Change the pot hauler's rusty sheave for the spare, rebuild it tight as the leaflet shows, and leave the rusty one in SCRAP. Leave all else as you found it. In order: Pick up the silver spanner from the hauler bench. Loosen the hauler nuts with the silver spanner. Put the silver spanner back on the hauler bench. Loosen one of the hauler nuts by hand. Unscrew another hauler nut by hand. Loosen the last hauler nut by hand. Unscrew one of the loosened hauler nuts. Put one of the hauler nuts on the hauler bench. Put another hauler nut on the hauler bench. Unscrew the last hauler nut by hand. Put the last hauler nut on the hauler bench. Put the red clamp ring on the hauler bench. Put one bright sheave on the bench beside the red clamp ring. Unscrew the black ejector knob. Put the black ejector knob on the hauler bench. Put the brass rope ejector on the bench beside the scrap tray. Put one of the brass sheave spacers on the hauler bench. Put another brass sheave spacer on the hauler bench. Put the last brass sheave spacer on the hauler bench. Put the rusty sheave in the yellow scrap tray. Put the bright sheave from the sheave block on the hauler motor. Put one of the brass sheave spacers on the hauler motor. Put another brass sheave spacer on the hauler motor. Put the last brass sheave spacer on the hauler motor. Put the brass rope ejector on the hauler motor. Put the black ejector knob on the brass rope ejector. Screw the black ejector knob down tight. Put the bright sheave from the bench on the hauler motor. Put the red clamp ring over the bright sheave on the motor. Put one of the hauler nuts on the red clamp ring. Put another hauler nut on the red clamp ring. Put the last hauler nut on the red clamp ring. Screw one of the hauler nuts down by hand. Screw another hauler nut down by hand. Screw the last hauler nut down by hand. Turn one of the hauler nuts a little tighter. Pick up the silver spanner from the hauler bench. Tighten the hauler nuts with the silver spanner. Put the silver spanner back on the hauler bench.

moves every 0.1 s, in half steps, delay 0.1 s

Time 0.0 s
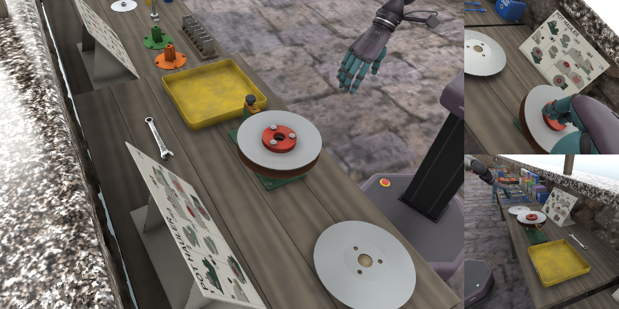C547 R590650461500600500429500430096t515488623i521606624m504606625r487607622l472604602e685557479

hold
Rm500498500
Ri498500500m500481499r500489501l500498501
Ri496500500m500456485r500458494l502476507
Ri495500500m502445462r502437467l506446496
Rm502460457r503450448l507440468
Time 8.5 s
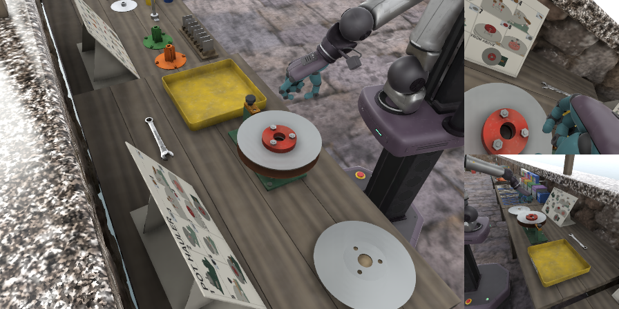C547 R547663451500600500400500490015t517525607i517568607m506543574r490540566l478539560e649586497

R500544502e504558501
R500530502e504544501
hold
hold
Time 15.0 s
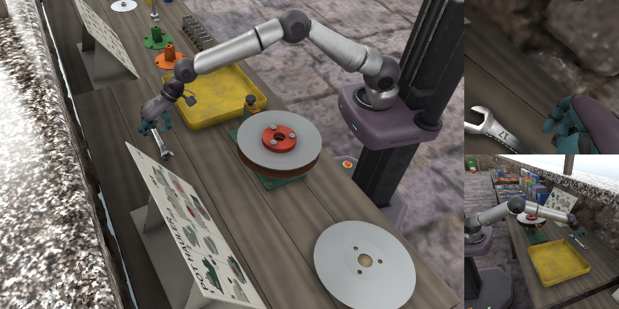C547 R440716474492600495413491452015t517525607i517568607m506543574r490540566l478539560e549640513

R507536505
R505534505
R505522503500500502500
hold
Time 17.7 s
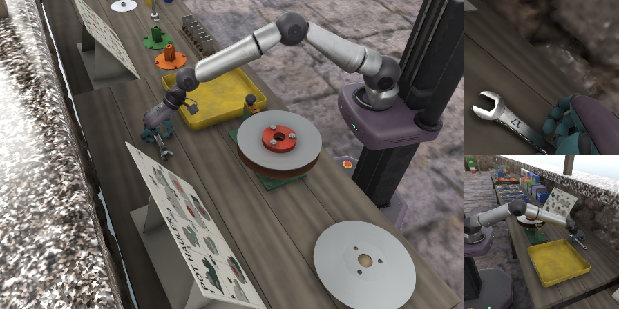C547 R441724474491600496413490451015t517525606i517568607m506543574r490540566l478539560e547643515

hold
hold
hold
Rt499505500i500496500
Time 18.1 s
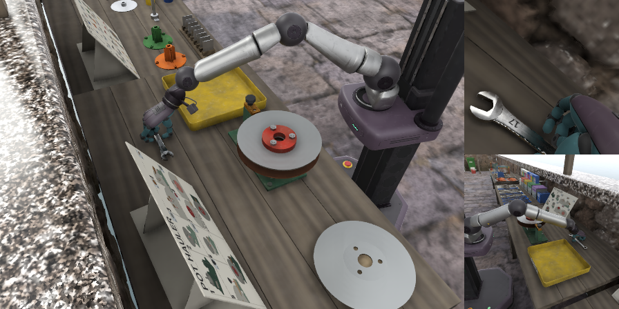C547 R440724474491600495413490451016t518525606i517568607m506543574r490540566l478539560e547643515

hold
Ri501496500
Rt500502500i500496500
Rt500502500i500496500
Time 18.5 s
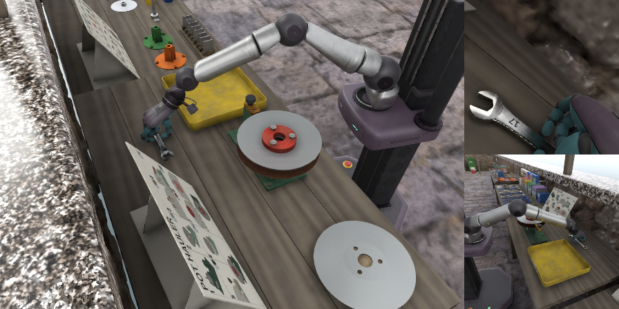C547 R440724474492600495413490451009t517529606i518564607m506543574r490540566l478539560e547643515

Ri500496500
Rt500503500i500495500
Rt500499500i500500501
R502500500t500501500i500499499m500500499r500500499
Rt501503499i501496498m500500497r500500497l501500497
Rt501504498i501495497
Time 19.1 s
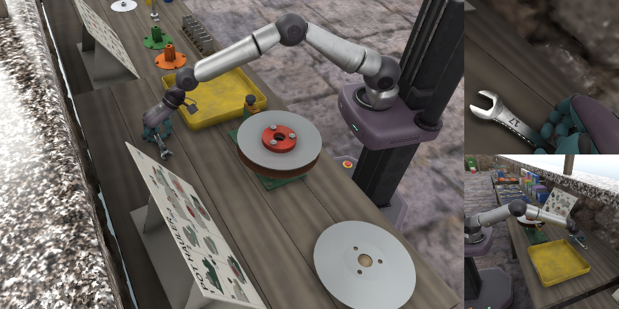C547 R440724474491599495413490451006t517531606i518561608m506543574r490540565l478539559e547643515

Rt501504499i501495498m500500497r500500497
Rm500500497r500500497l501500498
Rm500500497l501500498
Rt500503499m500500497r500500497l500500498
Rm500500497l500500498
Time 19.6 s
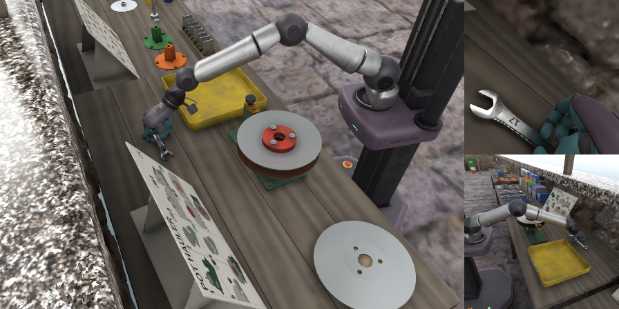C547 R440724474491599495413490451004t518533606i518560608m506543569r490540561l479539555e547643515

hold
Rm500501498r500501498l500501498
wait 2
R502480502m500500499r500502499l500501499
R502458502
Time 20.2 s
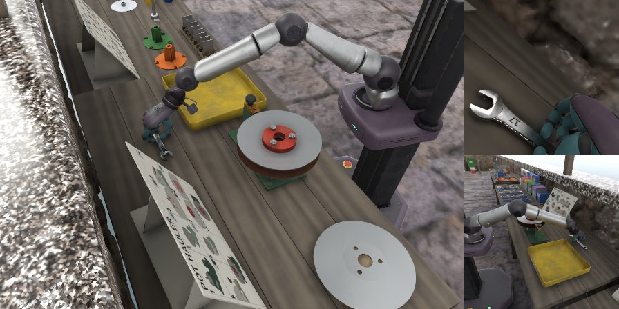C547 R440724474491599495413490451005t518533606i518560608m506544565r490541558l478540552e547643515

R502424502500502500500
R500396502
R502372500m500500501r500500501l501500501
R502358500
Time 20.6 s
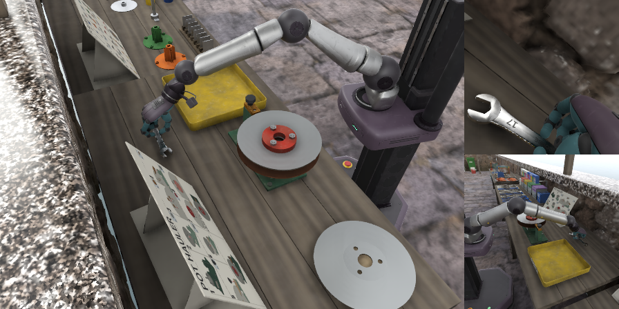C547 R440716475492600495413490452005t518533606i518560608m506544565r490542557l478541552e549639515

R502348500
R506346501500502500500
R516348501
R536356500
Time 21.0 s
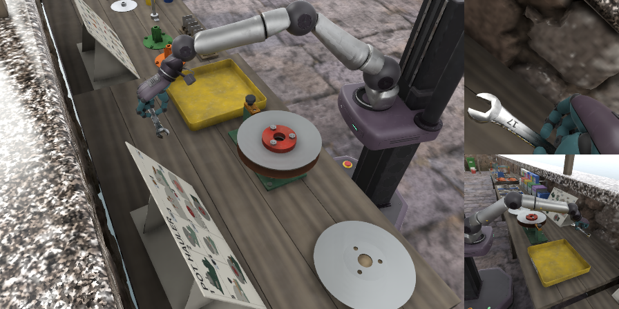C547 R440694474491600495413490452005t518532606i518560608m506544565r490542558l479541553e553632513

R572388496
R606422494
R635458493500502498500
R649480493
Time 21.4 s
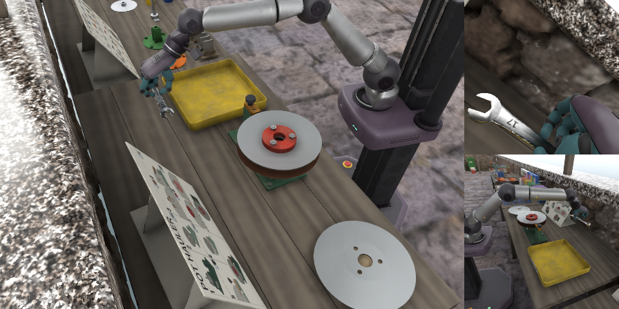C547 R451674473491599495412490453005t518532606i518560608m506544565r490542558l479541553e566616514

R655494492502502498500
R655498492
R655500492
R655500492
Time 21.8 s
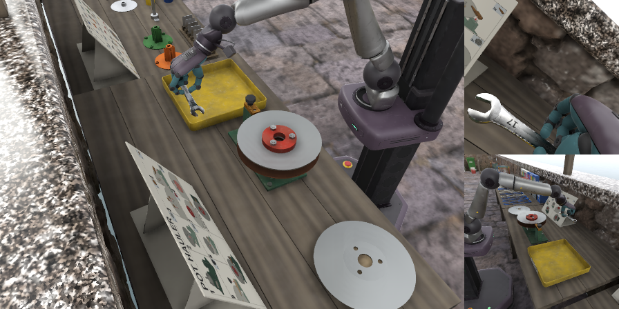C547 R474672472492600495412490454005t518532606i518560608m506544565r490542558l479541553e587602515

R655500492500502500500
R653500494
R647500493
R635502495
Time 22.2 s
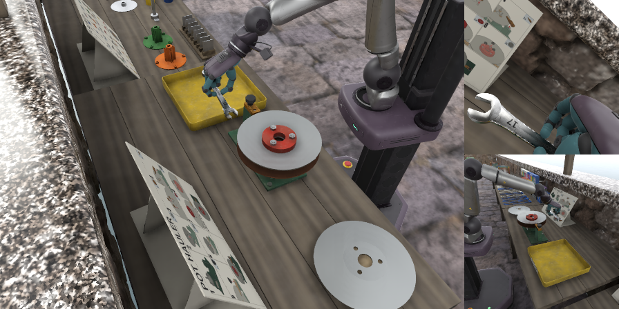C547 R495672470491599495411490455005t518532606i518560608m506544565r490542558l479541553e602596514

R605510496
R573518498
R540516499
hold
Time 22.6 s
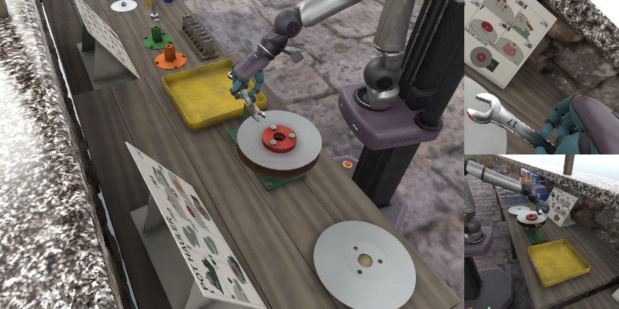C547 R513674469491599496411490455005t518532606i518560608m506544565r490542558l479541553e618593513

R508502501
hold
hold
hold
hold
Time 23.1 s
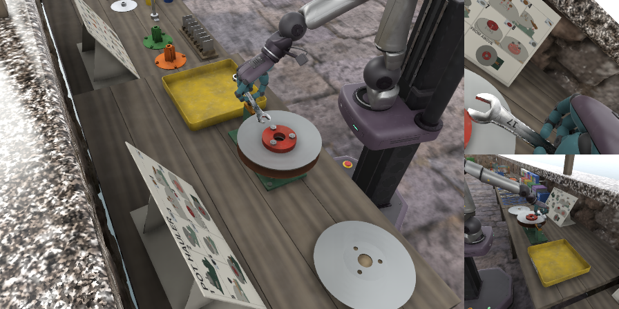C547 R515675469492600496411490455005t518532606i518560608m506544565r490542558l479541553e620593512

hold
R501498504
hold
hold
R501498504
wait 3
B499500500
B492503500
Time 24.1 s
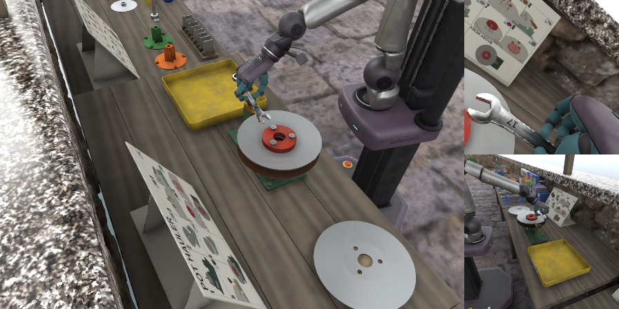C547 R515675469492600496411491455005t518532606i518560608m506544565r490542558l479541553e620593512

B478507500
R506496501500502500500 B462513500
B450516501
B445518501
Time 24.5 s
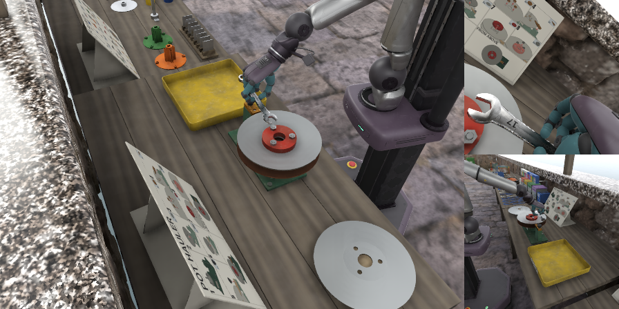C547 R522675468492600496411491455005t518532606i518560608m506544565r490542558l479541553e628593512

B446518501
B454516500
Rt499502499m500500501r500500501l500499501 B467511500
B483505500
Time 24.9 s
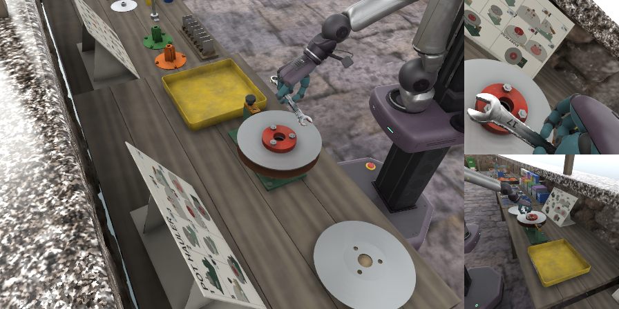C547 R546675466492600496411491455005t518532606i518560608m506544565r490542558l479541553e651593509

R494502503
hold
Rt500504498r500500499l500501500
Rt501506497i501494498m500500498l500501499
